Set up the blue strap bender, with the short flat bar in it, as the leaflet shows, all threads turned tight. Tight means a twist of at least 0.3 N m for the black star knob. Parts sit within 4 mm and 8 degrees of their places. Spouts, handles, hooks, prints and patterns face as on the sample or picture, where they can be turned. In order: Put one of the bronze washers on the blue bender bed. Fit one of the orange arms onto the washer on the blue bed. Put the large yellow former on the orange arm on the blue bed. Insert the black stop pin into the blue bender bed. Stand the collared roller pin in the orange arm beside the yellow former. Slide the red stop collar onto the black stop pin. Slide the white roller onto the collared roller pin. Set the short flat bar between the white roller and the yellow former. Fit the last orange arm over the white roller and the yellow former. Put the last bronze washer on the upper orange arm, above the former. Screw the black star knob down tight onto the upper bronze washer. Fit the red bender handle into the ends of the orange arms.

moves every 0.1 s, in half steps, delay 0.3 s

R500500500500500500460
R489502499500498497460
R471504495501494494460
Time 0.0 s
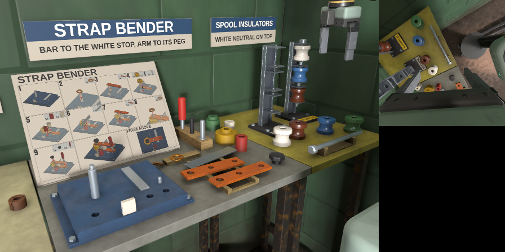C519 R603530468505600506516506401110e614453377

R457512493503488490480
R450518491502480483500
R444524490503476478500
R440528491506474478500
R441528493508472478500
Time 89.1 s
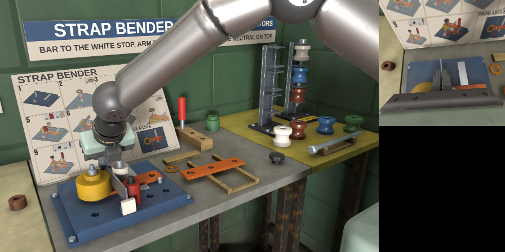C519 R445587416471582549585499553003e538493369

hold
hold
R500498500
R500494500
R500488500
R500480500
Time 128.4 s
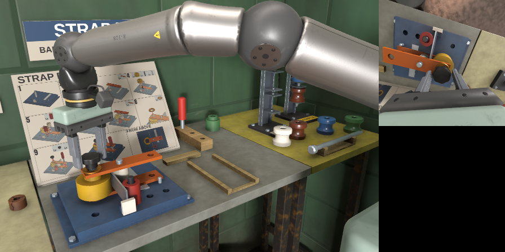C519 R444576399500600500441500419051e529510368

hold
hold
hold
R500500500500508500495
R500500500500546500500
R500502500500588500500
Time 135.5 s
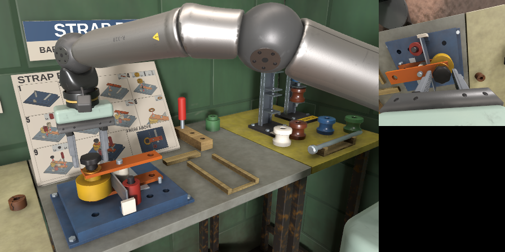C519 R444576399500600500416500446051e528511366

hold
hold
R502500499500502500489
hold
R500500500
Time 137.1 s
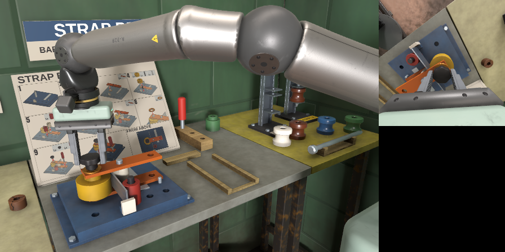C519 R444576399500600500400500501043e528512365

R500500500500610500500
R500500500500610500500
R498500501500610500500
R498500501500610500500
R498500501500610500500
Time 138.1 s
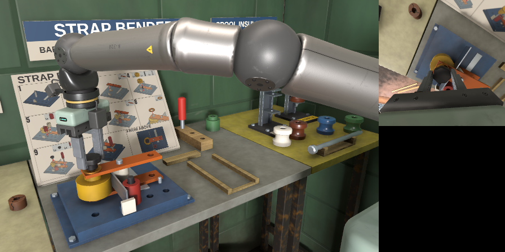C519 R444577398500600500550500587043e526517360

R498500501502610499500
R498500501502610499500
R500500503502610499500
R500500503502610499500
R500500503502610499500
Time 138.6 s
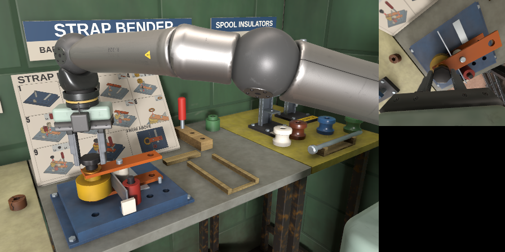C519 R444577398500600500600500500043e526519359

R501500502500610500500
R501500502500610500500
R501500502500610500500
R500500500500602500500
R500500500500564500500
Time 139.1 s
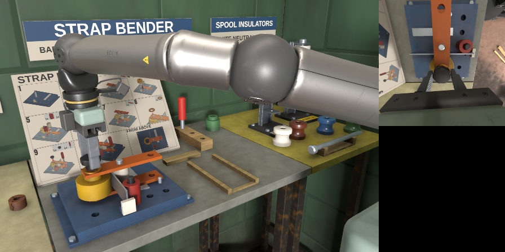C519 R444577398500600500551500414043e525521358

R500500500500524500500
hold
hold
R500500500500500500510
R500500500500500500507
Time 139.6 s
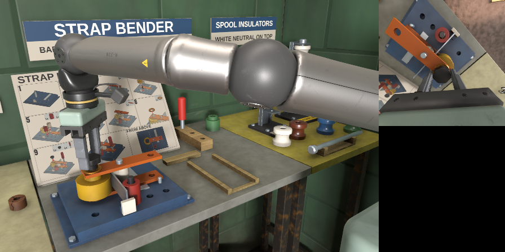C519 R444577399500600500483500402043e525523358

hold
hold
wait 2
R500500500500492500500
R500500500500452500500
R500500500500412500500
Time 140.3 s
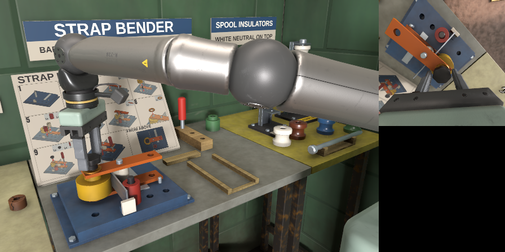C519 R444577399500600500482500402050e525523358

R501500502500394500500
R500500500500390500500
R500500500500390500500
R500498500500390500500
R501498502500390500500
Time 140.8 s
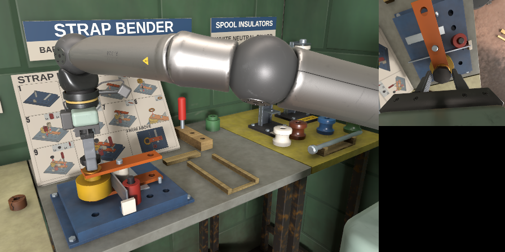C519 R444577399500600500546500411050e525522358

R500500500500390500500
R500502500500392500500
R499500498500390500500
R500498500500390500500
R500500500500390500500
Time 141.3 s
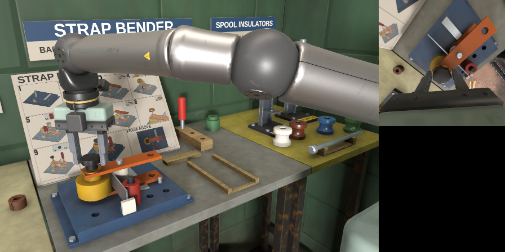C519 R444577399500600500600500495050e525519359

R500500500500390500500
R500500500500390500500
R500500500500390500500
R500500500500390500500
R500500500500390500500
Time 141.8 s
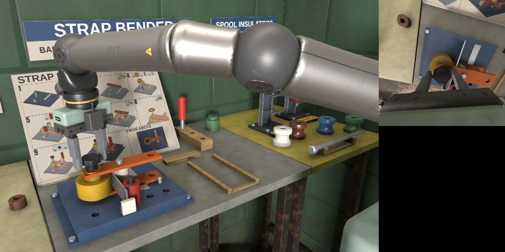C519 R444577398501600500554499584050e526517361

R500500500500390500500
R500500500499390498500
R500500500499390498500
R500500500500390500500
R500500500500390500500
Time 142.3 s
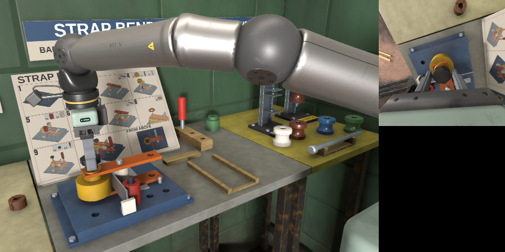C519 R444577399500600501455500589050e527515362

R500500500499390498500
R500500500499390498500
R500498500498390501500
R500498500500392500500
R500500500500390500500
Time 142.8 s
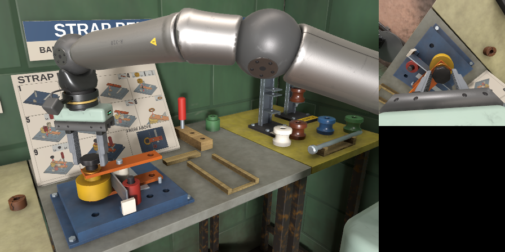C519 R444577399501600500400501506050e528513365

R500500500500396500500
R501500502500438500500
R500502500500478500500
hold
hold
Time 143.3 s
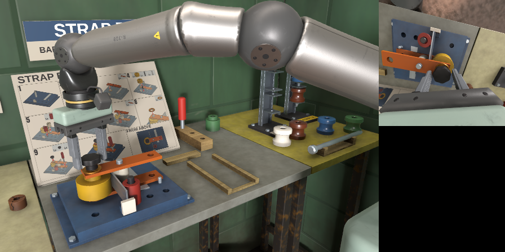C519 R444576399500600500439500421050e529510367

R500500500500502500489
hold
hold
hold
R500500500500508500495
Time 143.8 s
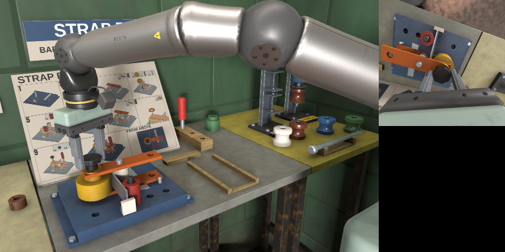C519 R444577399500600500442500418044e529510367

R500500500500546500500
R500500500500588500500
R500500500500606500500
R500500500500610500500
R500500500500610500500
R500500500500610500500
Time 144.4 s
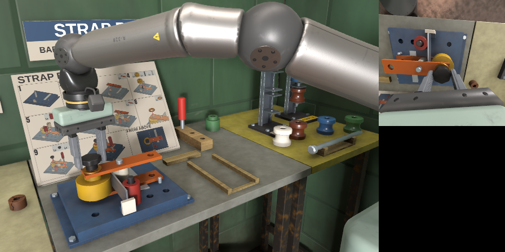C519 R444577399500600500418500443044e528511366

R500500500500610500500
R500500500500610500500
R500500500500610500500
R500500500500610500500
R500500500502608499500
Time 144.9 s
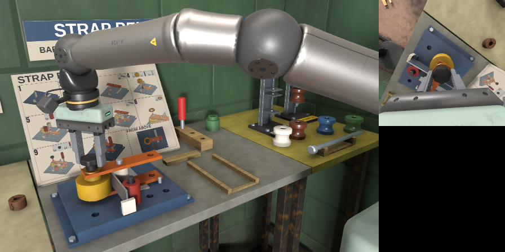C519 R444577399500600500409500542044e528513364

R498500501502608499500
R498500501500610500500
R498500501501604502500
R498500501501564502500
R498500501501522502500
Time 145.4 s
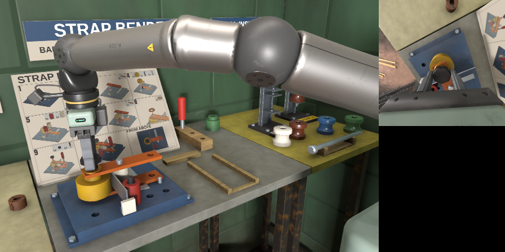C519 R444577399501600500490500599044e527516362

hold
hold
R498500501502546499500
R498500501502592499500
R498500501503608500500
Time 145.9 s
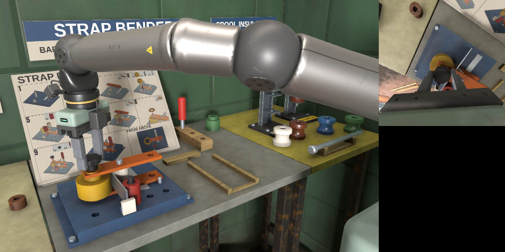C519 R444577398500600500539500592044e526517361

R498500501503610500500
R498500501502610499500
R498500501502610499500
R498500501502610499500
R498500501502612499500
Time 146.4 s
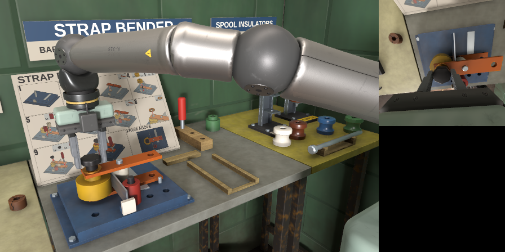C519 R444577398500600500591500541044e526518360

R498500501502614499500
R500500500500616500500
R500500503501614502500
R501500502500616500500
R500500500500616500500
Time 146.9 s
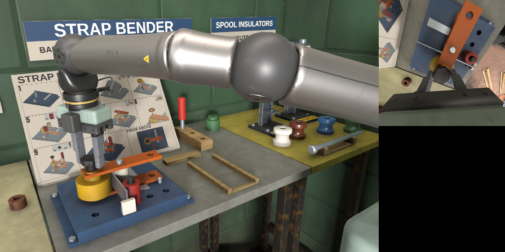C519 R444577398501600500582500443044e525521359

R501500502500608500500
R500500500500570500500
R500500500500530500505
R500500500500510500504
hold
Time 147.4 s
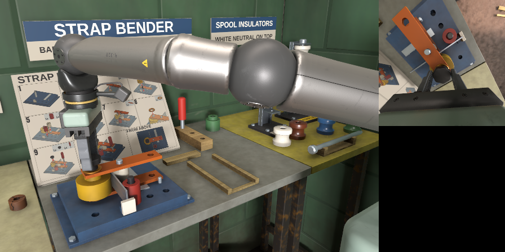C519 R444577399501600500496500400044e525523358

hold
hold
R500500500500504500510
R500500500500504500507
hold
hold
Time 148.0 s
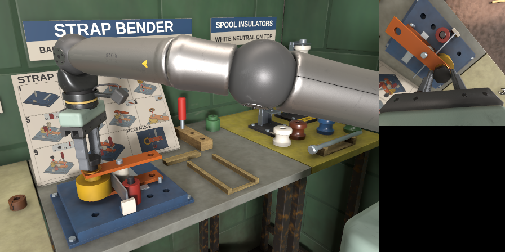C519 R444577399501600500484500401044e525523358

R500500500500476500500
R500500500500430500500
R500500500500400500500
R501500502500392500500
R500500500500390500500
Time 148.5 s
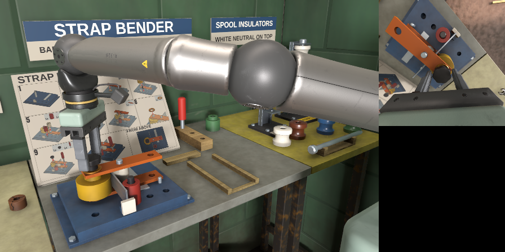C519 R444577399501600500490500400051e525523358

R500500500500390500500
R500500500500392500500
R501500502500392500500
R500500500500414500500
R500500500500458500500
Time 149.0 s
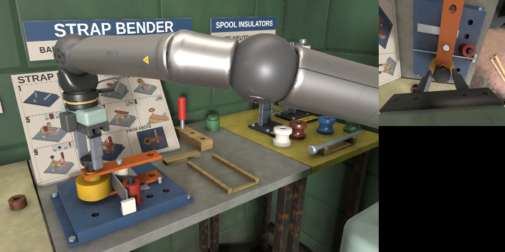C519 R444577398500600500578500438051e525521359

hold
hold
hold
R500500500500500500487
hold
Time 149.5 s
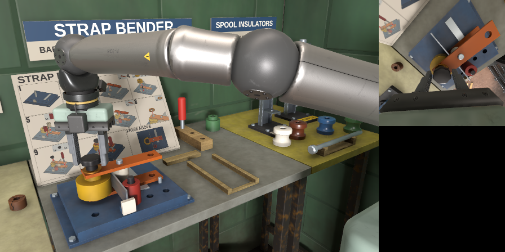C519 R444577399500600500600500493051e526519359

hold
hold
R500500500500526500500
R500500500500570500493
R500500500500602500500
R499500498500614500500
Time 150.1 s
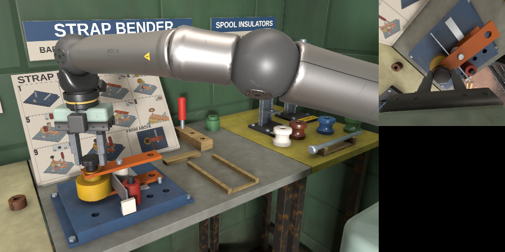C519 R444577399500600500600500491044e526519359

R500500500500618500500
R501502502500618500500
R501502502500618500500
R498502501501616502500
R500500500500592500500
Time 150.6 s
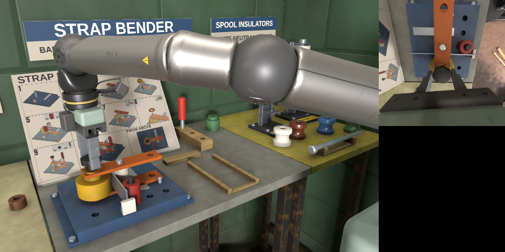C519 R444577399501600500553500415045e525521358

R500500500500550500500
hold
hold
R500500500500506500510
hold
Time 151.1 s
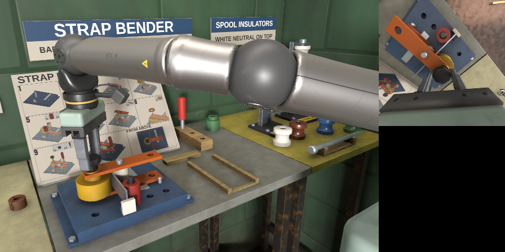C519 R444577399500600500486500401044e525523358

hold
hold
hold
hold
R500500500500492500500
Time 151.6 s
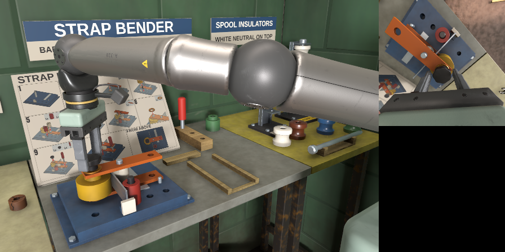C519 R444577399500600500483500401053e525523358

R500498500500454500500
R500496500500414500500
R500496500500394500500
R501494502500398500500
R502478506502434499500
R506460511503472495500
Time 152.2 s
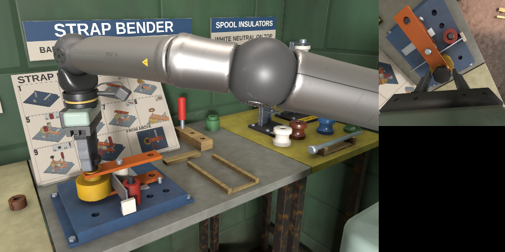C519 R444577399500600500517500401053e525522358

R516448530509484488500
R528444552515480483500
R537452573518478481500
R541464582520476480500
R543476591521476481500
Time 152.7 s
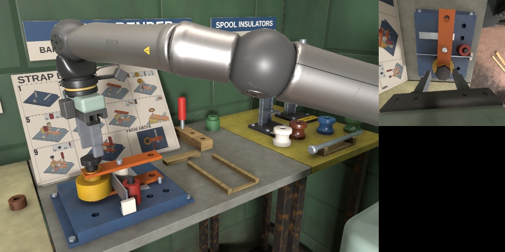C519 R446569402505600504566500424053e525519363

R543482591522476483500
R544488592523476484500
R544492592523476484500
R543492594525476486500
R541494595526476487500
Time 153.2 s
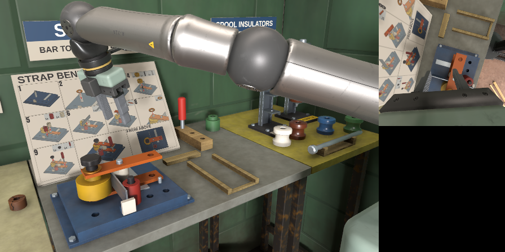C519 R457559424518595525581500441053e526519370

R541496592526476487500
R540496590527476489500
R540496593528476491500
R538498594529474492500
R537500593528474493500
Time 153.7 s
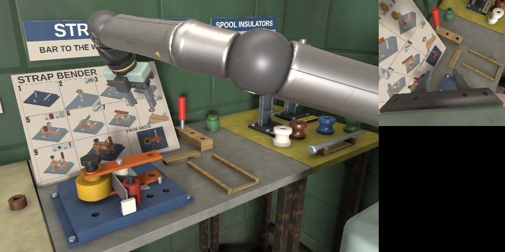C519 R468558450522584550592500461053e525520364

R537496593529476495500
R537496593526476497500
R537500593522474498500
R540502596513472500500
R540504596504474502500
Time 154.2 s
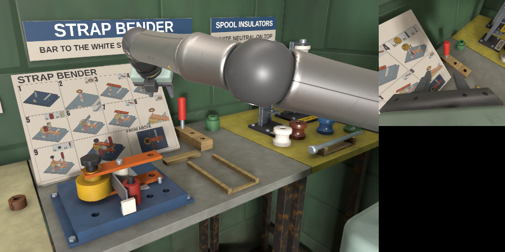C519 R479557476513567574599499483053e525523360

R536506586501478502500
R529510569501482502500
R516514540500488500500
R509518518
R501514504500498500500
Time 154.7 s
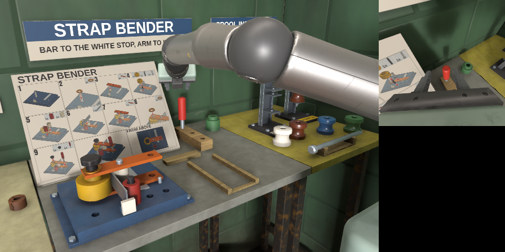C519 R489557501495559581600499507053e527514371

R501506502
hold
hold
hold
hold
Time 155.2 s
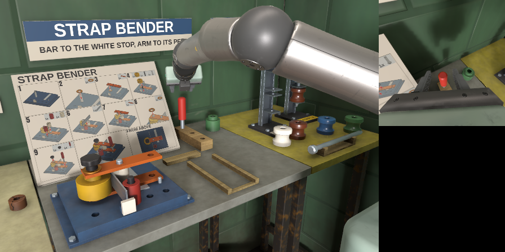C519 R492561507490559580599499513053e529511377

R499510508500500500493
R496522518
R497536522498500501500
R498542520
R500546513
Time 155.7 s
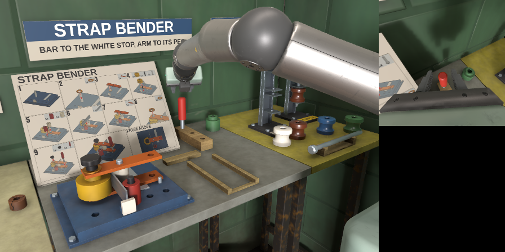C519 R492562508490559580599499513046e529512377

R499544506
R501532502
R500522500
hold
hold
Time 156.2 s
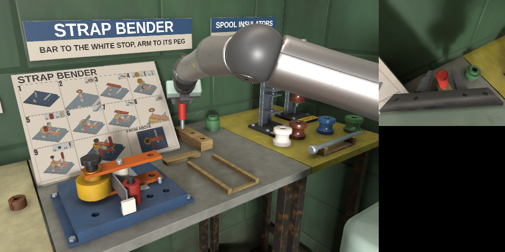C519 R491573512490559580599500513046e527518382

R500500500
hold
R500500500500500500477
hold
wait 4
R500498500
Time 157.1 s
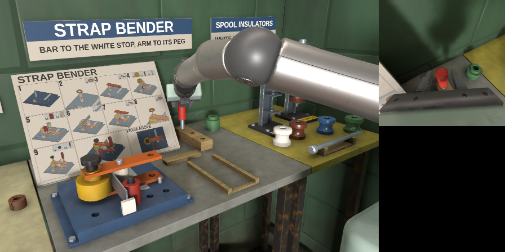C519 R491575512490559580599500513046e527519382

R500486500
R500470500500500500495
R500456500
R499444496
R494436477500494500500
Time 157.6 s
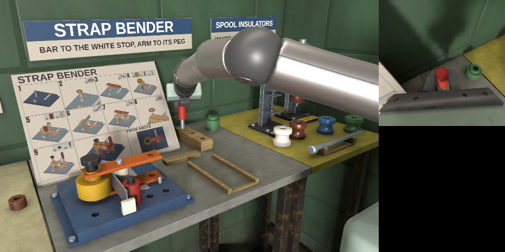C519 R491574512490559580599500513027e527519382

R489432453501488502500
R485440428500484500500
R481452411500480500500
R478464400500478500500e544418433
R478472398500478500500
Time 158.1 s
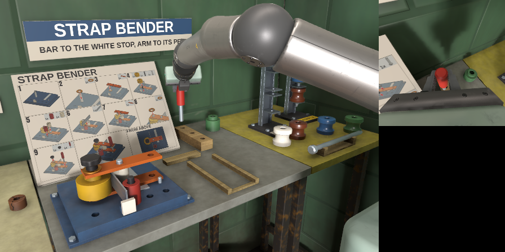C519 R490559507486559580598500517027e530508377

R477478396499478498500
R476480394499476498500
R476482394500476500500
R477484393500478500500
R476488392500478500500
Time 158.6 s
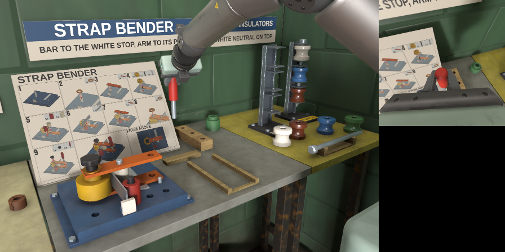C519 R484549480470559575593500537027e542488359

R477490393500478500500
R477492393500478500500
R477494393500478500500
R477500393500478500500
R478506398500478500500
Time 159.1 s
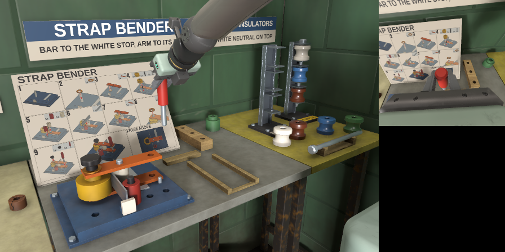C519 R478545450454559567583500556027e556476345

R483518420499482498500
R488526446499488498500
R493524472
R497518490
hold
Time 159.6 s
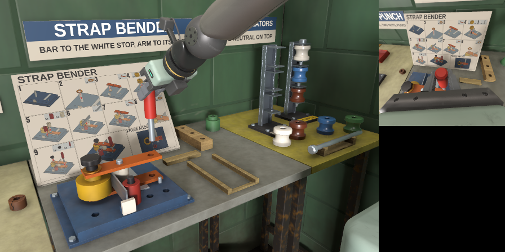C519 R473546423442559557570500572027e567470337

R501504502
hold
hold
hold
R500504497501498502500
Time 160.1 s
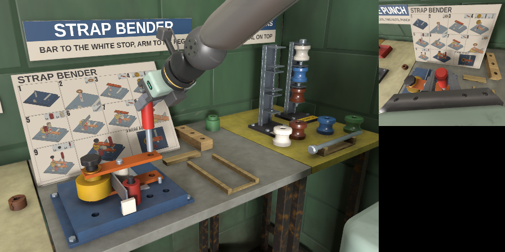C519 R472550419441559555568500573027e567470337

R502510496
R502514499500500503500
R500520500
R501528502
R500538500
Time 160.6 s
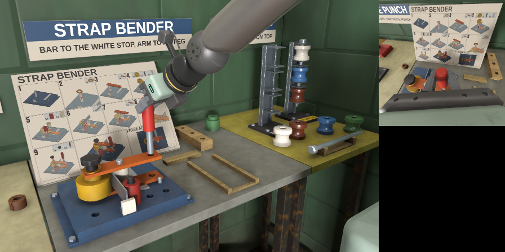C519 R472552419440559555567500574027e568470339

R500548500e477512516
R500554500e474514515
R499546498e478512517
R500530500e485508514
R502516499e493504508
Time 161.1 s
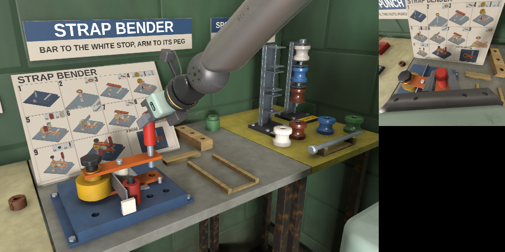C519 R472562419440558555568500574027e564471343

Re498500501
R502502499499500498500
hold
hold
R499502498499500498513
